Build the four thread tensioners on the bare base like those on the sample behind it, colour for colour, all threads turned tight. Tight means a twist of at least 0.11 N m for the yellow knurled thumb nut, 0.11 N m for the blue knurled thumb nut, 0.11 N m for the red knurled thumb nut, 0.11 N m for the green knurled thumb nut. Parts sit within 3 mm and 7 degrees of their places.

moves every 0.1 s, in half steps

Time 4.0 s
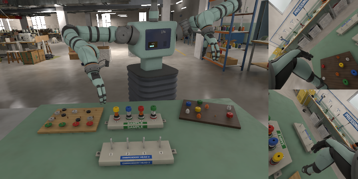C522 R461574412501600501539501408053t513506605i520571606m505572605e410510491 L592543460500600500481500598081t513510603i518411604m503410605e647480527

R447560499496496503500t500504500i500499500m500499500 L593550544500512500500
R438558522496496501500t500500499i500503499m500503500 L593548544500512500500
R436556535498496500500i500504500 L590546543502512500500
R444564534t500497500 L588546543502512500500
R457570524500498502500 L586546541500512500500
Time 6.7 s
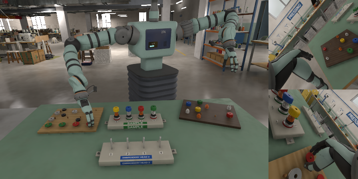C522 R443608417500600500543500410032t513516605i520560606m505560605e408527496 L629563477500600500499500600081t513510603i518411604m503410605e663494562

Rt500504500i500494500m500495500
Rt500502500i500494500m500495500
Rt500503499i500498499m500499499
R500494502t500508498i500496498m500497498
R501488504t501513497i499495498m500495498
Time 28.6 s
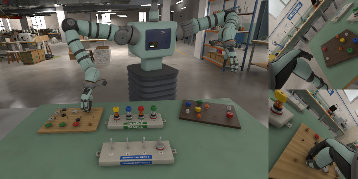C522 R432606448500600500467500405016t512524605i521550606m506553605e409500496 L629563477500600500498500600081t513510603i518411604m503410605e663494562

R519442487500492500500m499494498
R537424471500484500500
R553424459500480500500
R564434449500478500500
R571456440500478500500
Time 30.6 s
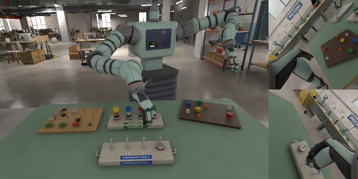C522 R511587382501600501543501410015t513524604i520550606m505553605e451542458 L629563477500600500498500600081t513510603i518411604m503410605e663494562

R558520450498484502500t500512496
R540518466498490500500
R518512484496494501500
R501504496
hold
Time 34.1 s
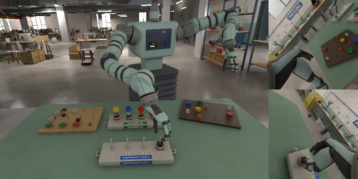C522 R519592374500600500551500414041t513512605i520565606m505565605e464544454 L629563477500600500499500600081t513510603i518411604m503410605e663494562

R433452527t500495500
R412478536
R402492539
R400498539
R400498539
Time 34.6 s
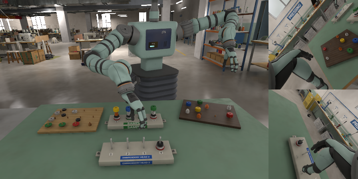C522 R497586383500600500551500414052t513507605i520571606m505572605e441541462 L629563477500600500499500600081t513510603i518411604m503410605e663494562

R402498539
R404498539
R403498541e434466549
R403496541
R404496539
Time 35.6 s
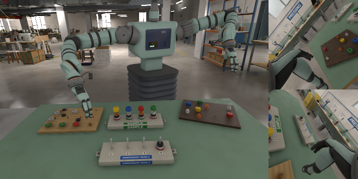C522 R443586404500600500551500414052t513507605i520571606m505572605e410523490 L629563477500600500499500600081t513510603i518411604m503410605e663494562

R406510539
R408522538
R412534536
R420548533
R428554532
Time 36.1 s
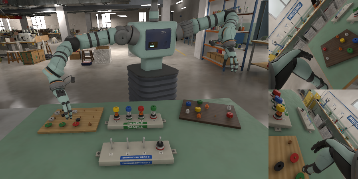C522 R421593412500600500551500414052t513507605i520571606m505572605e406527501 L629563477500600500499500600081t513510603i518411604m503410605e663494562

R445548525
R462534517
R483516508
R497502504
hold
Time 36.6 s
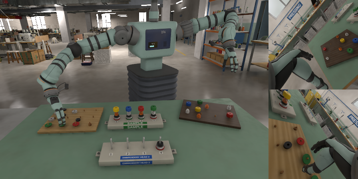C522 R409603417500600500551500414052t513507605i520571606m505572605e407534503 L629563477500600500498500600081t513510603i518411604m503410605e663494562

R503496504500498500500
hold
R500496502
R500498502t500504500i500498500m501497501
R500506500t500506500i500496500m501495501
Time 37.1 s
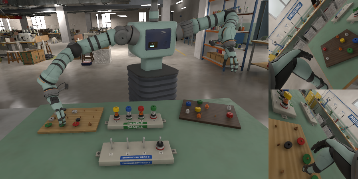C522 R409603417500600500551500414051t513507605i520571606m505571605e407535503 L629563477500600500499500600081t513510603i518411604m503410605e663494562

R502514500m500495500
R502518502t500505500i500496500m500494500
R502516502t500504500i500495500m500494500
R502510502t500504500i500495500m500495500
R500502502t500504500i500494500m500494500
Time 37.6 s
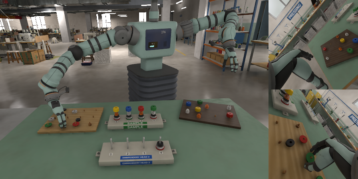C522 R410608417500600500551500414036t513515605i520564606m505562606e408538502 L629563477500600500499500600081t513510603i518411604m503410605e663494562

Rt500504500i500494500m500494500
Rt500504500i500494500m500494500
Rt500505500i500494500m500499500
Rt500500499i500493499
Rt500505499i500497499m500496498
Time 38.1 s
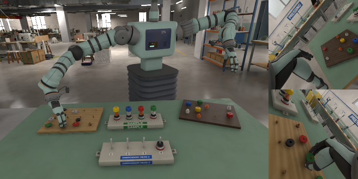C522 R410608417500600500551500414028t513517605i521556606m505558606e408539502 L629563477500600500498500600081t513510603i518411604m503410605e663494562

Rt501509498i499496499m500493498
R500494502t501510498
R500490502
R501482504
R501472504i499495499
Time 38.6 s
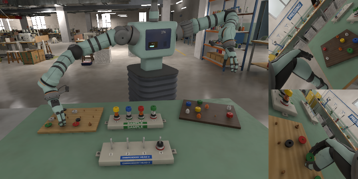C522 R410606417500600500551500414026t513519604i520557606m506557606e408537502 L629563477500600500498500600081t513510603i518411604m503410605e663494562

R514454496
R534432485
R557424476
R575430470t501511498i499495498m499493497
R584446465t501512497
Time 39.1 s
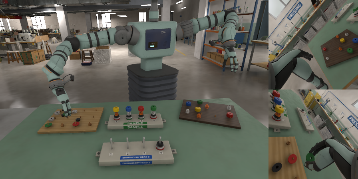C522 R421591411500600500551500414025t513518604i520556606m505557606e406525499 L629563477500600500498500600081t513510603i518411604m503410605e663494562

R592466462t501513497i499494498
R595482459
R597490459i500495499
R599494459
R599496459
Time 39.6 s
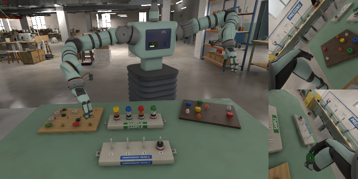C522 R450586398500600501551500414025t513519604i520556605m505557605e413526486 L629563477500600500499500600081t513510603i518411604m503410605e663494562

R599496457498502500500
R599496457
R599494459
R597496459
R597496459
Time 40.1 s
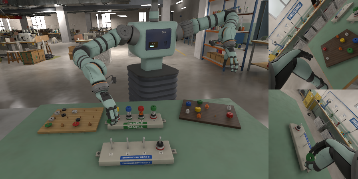C522 R477586386500600500551501414025t513519604i520556605m505557605e427536471 L629563477500600500498500600081t513510603i518411604m503410605e663494562

R597496459
R595502459
R595512459
R582520467
R561524476
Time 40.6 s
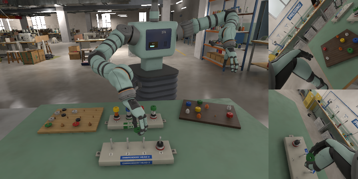C522 R502590375500600501551501414025t513519604i520556605m505557605e450541458 L629563477500600500499500600081t513510603i518411604m503410605e663494562

R535518487t500513498
R512506496
Rt499511498m500494498
Rt499509498i499496499m501495499
Rt500509498
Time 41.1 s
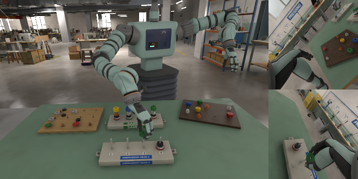C522 R505592373500600500551500414025t512519605i520556605m505557606e455543456 L629563477500600500499500600081t513510603i518411604m503410605e663494562

hold
R500498502
R501504504
R501508504
R498508502
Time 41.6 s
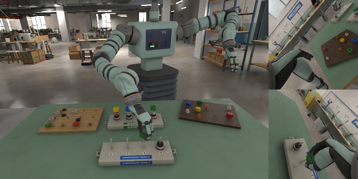C522 R506593373500600500551500414026t512518604i520556605m506557606e456543456 L629563477500600500498500600081t513510603i518411604m503410605e663494562

R498506502
R500506502
R500506502
R501514504t502509498m499494498
R501522504
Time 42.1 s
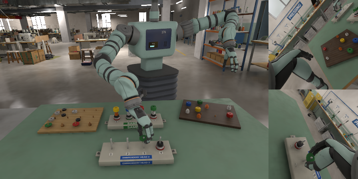C522 R506597373500600500551500414025t512519604i520556605m506557606e457545456 L629563477500600500498500600081t513510603i518411604m503410605e663494562

R498528502
R498534502t501506499i499496499m500493498
R498530502t500506499i500496499m500496499
R498522502t500506499i500496499m500496499
R500510502t500506499i500496500
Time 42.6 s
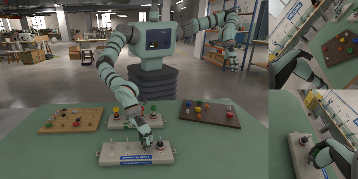C522 R505605373500600500551500414006t514531602i519549604m505549603e460548457 L629563477500600500499500600081t513510603i518411604m503410605e663494562

Rm500497499
Rt500504499i500497500m500497500
Rt500505499m500497500
Rt500503499
Rt500502500m500499500
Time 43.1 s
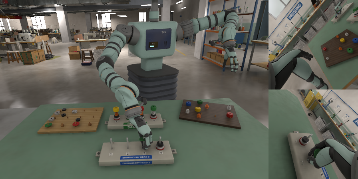C522 R505606373500600500551500414001t514532602i519546604m505546603e460548457 L629563477500600500499500600081t513510603i518411604m503410605e663494562

Rt499495501i500506501m500506501
R500496502t499486502i501516502m500514502
Rt499481502i500518502m500520502
Ri500515501
Ri500508500m500509500
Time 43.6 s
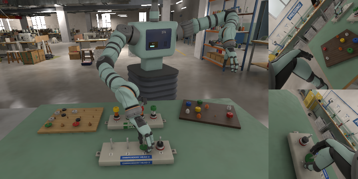C522 R506605373500600500551500414039t513514605i520565606m505565606e460548457 L629563477500600500499500600081t513510603i518411604m503410605e663494562

R498494502
hold
hold
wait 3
R499496504
hold
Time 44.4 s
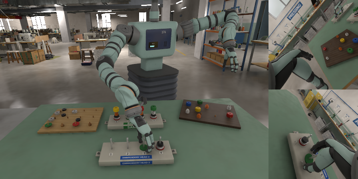C522 R505605373500600500551500414043t513512605i520567606m505567605e460548457 L629563477500600500499500600081t513510603i518411604m503410605e663494562

hold
R498494502
R498492502t500498500i500502500m500502500
R500490502
R500488502
R501478504
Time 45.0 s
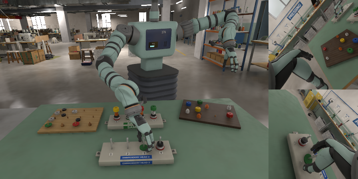C522 R505604373500600500551500414046t513510605i520569606m505569605e459548457 L629563477500600500498500600081t513510603i518411604m503410605e663494562

R499468504
R498458502
R494450503
R478436513
R455430524
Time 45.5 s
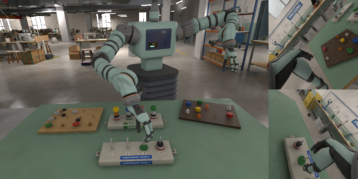C522 R503592374500600500551500414046t513510605i520569606m505569605e453543457 L629563477500600500499500600081t513510603i518411604m503410605e663494562

R428452538
R407480547
R400494550
R398498552
R400498552
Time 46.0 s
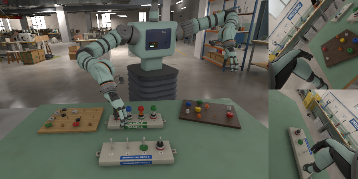C522 R480586386500600499551499414046t513510605i520569606m505569605e430537469 L629563477500600500499500600081t513510603i518411604m503410605e663494562

R400498552
R400498552
R400496552
R400496552
R400498552
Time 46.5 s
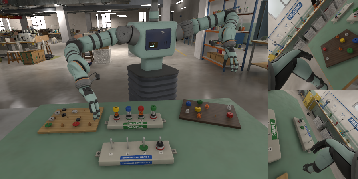C522 R455586398500600499551499414046t513510605i520569606m505569605e413527486 L629563477500600500499500600081t513510603i518411604m503410605e663494562

R402498551
R404496551502498500500
R404496551
R402498551
R400502552
